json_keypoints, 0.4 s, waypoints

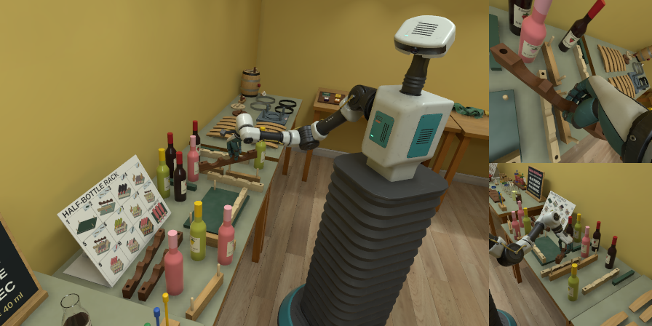R 400 -540 159, -10 13 -99, 15 -98 -15, 19, tips 15 29 124, 21 64 125, 4 63 125, -12 60 121, -28 60 109. Base. Camera 893 770 902, -34 -81 -48, -93 35 7
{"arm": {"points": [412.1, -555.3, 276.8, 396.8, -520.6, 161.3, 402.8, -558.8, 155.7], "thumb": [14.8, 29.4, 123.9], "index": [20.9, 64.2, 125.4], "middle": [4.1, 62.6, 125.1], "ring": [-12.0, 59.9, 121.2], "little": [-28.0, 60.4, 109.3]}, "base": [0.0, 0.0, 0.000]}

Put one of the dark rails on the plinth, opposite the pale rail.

{"arm": {"points": [527.5, -463.1, 255.3, 509.1, -438.7, 138.7, 523.5, -457.4, 134.9], "thumb": [14.4, 53.5, 115.6], "index": [20.6, 49.1, 120.0], "middle": [4.0, 55.3, 122.3], "ring": [-12.0, 56.9, 120.3], "little": [-28.0, 60.3, 109.3]}}
